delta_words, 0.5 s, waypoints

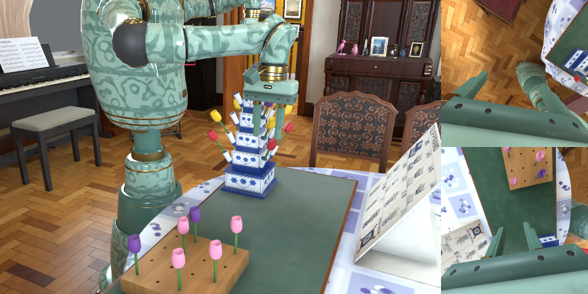R 108 259 806, -4 100 -4, -91 -2 41, 39. L 126 146 1588, 0 100 0, -15 0 -99, 110. Base. Camera 568, 0 34 94, 100 -1 0

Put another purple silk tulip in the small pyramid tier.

R left 135 down 62 near 89 tipaway 10 ccw 32 tipleft 1 L right 0 tipaway 0 B500500500
